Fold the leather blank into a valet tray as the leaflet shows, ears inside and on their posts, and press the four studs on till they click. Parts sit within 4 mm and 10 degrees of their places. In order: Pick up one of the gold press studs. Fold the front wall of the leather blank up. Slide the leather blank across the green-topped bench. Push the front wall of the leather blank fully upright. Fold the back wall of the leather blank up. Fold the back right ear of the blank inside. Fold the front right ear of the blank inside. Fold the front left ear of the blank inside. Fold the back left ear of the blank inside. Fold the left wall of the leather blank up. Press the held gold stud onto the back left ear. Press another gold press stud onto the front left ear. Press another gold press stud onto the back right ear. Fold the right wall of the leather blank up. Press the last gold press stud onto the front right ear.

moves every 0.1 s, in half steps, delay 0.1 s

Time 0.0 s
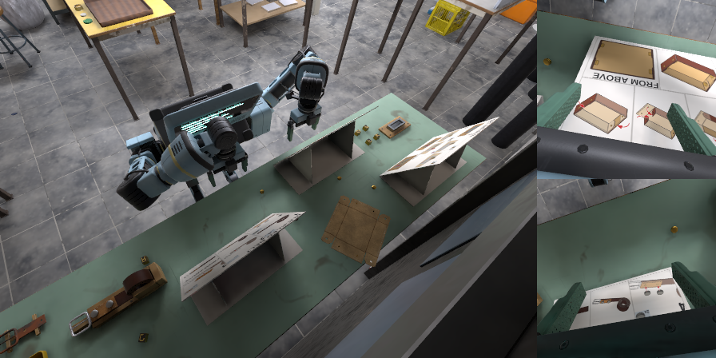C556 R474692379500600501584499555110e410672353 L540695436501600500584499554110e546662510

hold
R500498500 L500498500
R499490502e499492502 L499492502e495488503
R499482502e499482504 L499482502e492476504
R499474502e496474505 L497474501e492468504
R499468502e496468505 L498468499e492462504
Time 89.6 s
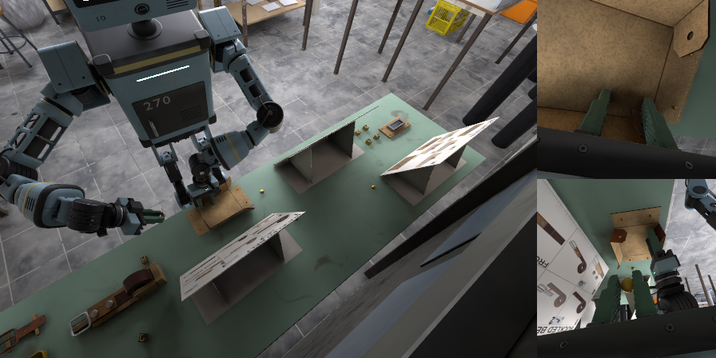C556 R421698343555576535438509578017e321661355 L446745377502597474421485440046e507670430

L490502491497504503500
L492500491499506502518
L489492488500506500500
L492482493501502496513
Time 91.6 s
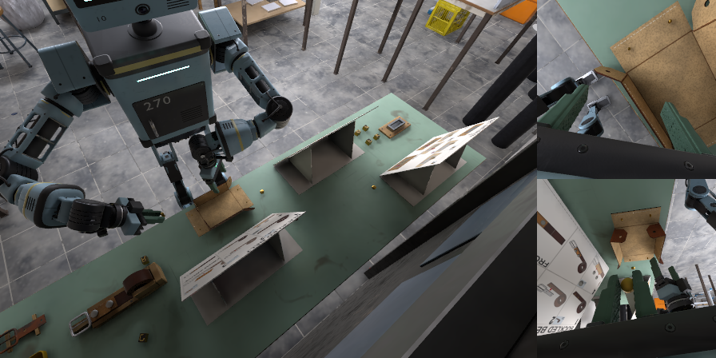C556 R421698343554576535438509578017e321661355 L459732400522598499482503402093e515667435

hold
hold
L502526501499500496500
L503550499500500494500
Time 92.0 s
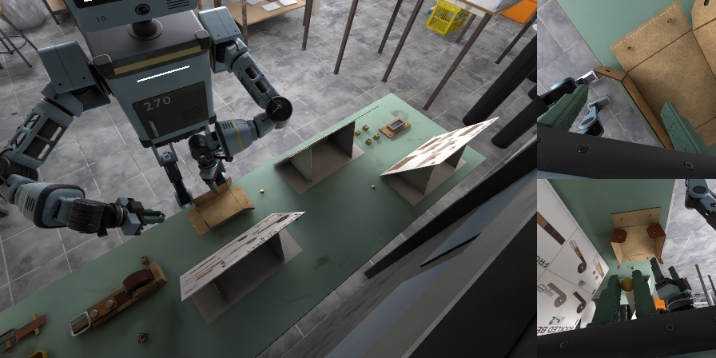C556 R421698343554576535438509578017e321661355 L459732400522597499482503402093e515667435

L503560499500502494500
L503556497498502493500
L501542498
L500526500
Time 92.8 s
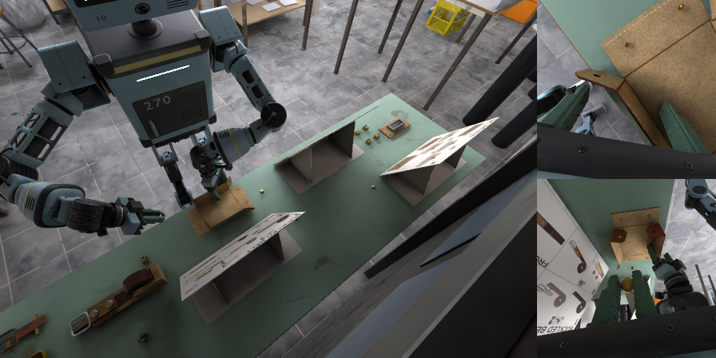C556 R421698343554576535438509578017e321661355 L460746399528596495479501402089e510674435

L519512494511540497500
L518510491514542494500
L516510488515542492500
L514510488513540492494
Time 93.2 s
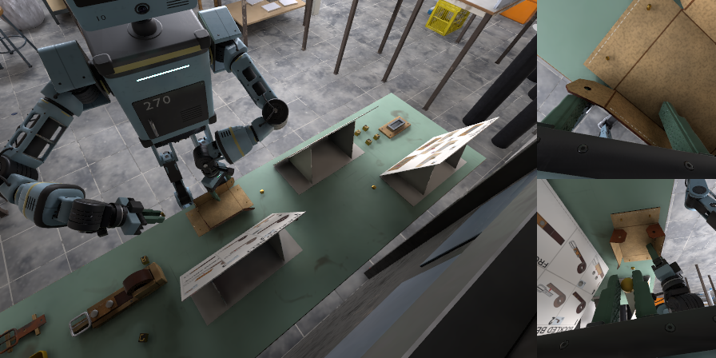C556 R421698343554576535438509578017e321661355 L463746396528596492451507413088e512669434

L511512487511536493500
L513512487511536491494
L511512487509534492500
L508514488509532492492
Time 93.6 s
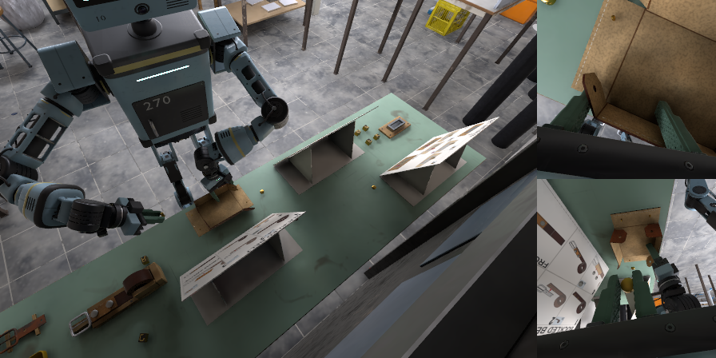C556 R421698343554576535438509578017e321661355 L464745393528595489430513430077e512665432

L504514487506530496500
L506516489504528495490
L499516489501524496500
L501516492504518495488
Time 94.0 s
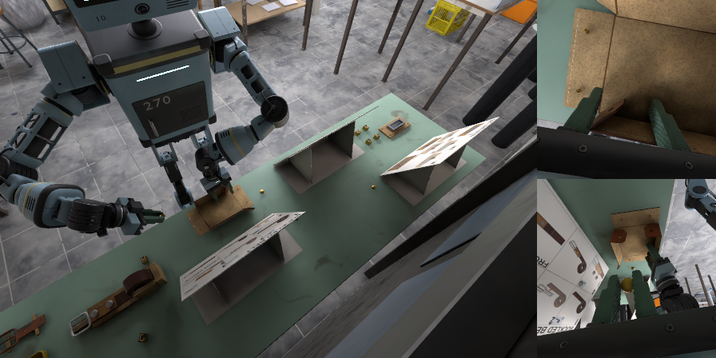C556 R421698343554576535438509578017e321661355 L463745389526595484416514447059e512663431

L496516492503510497500
L499516497503504497492
L499516497
L506514502503498497506
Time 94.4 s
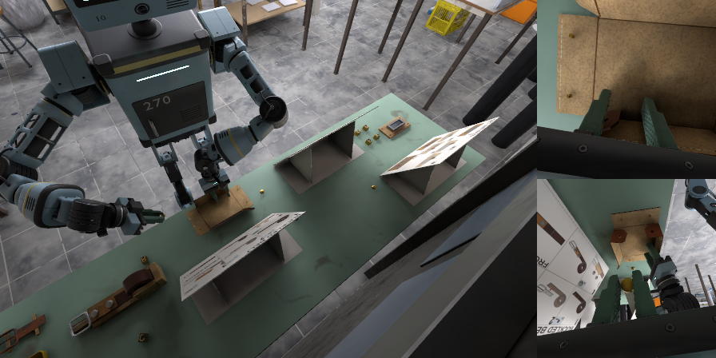C556 R421698343554576535438509578017e321661355 L462746388524595482413513453040e511663430

L513510506504494495500
L516506509502492494518
L520502511502490494500
L517498507501492496519
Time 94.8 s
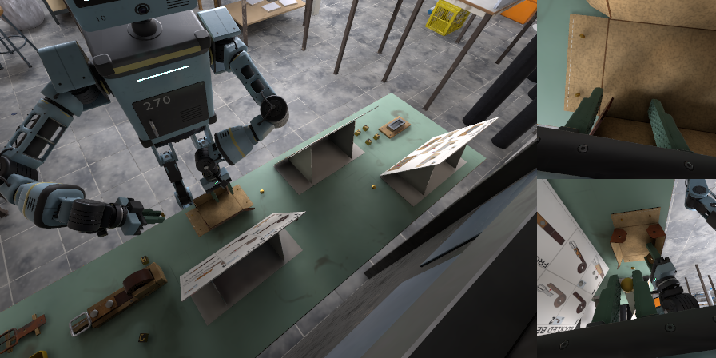C556 R421698343554576535438509578017e321661355 L464745389526595484415515450062e512662430

L520490509501494498500
L516480509499496502512
L509448505501500503500
L503422499505506504505
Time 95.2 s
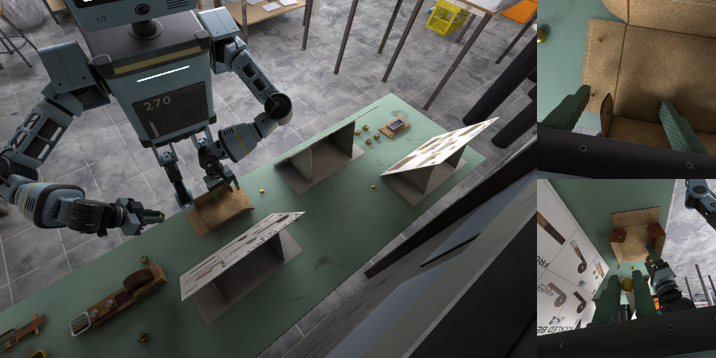C556 R421698343555576535438509578017e321661355 L467741391526595485417515447088e515661432

L507440483513516506500
L516474471520526509500
L522496465522528509500
L522500463522528509500
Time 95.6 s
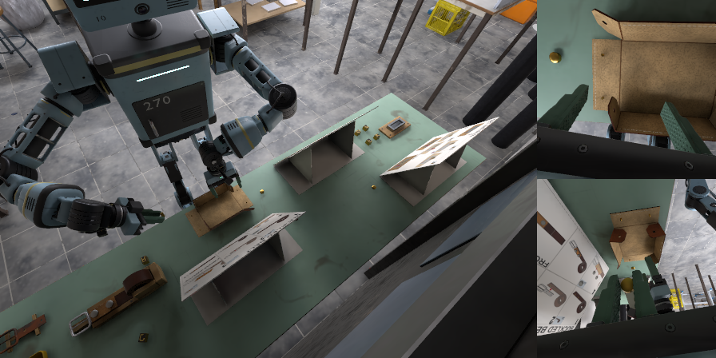C556 R421698343555576535438509578017e321661355 L469731387520598492409515461093e518652433

L522502463522528509500
L522502463522528509500
L522504465522528509500
L522504465520528509500
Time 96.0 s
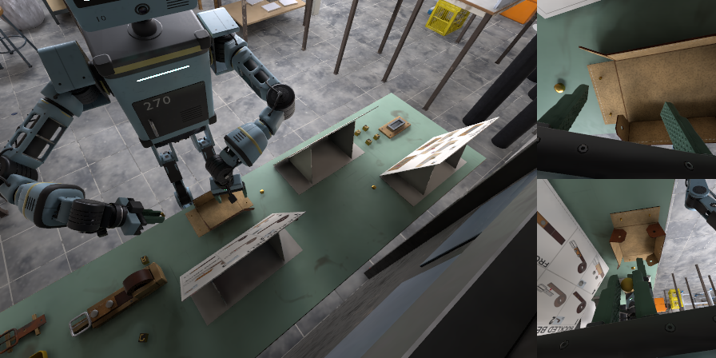C556 R421698343554576535438509578017e321661355 L474731379512599506402513483093e516651431

L522504463520530509500
L524502464520530509500
L524502466522528509500
L523502468521526507500
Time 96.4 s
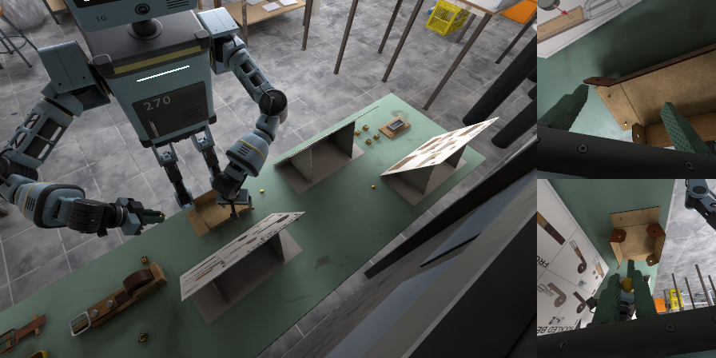C556 R421698343554576535438509578017e321661355 L480731371508598520400507506093e510653426

L513502479511516504500
hold
L502500501500502500500
hold
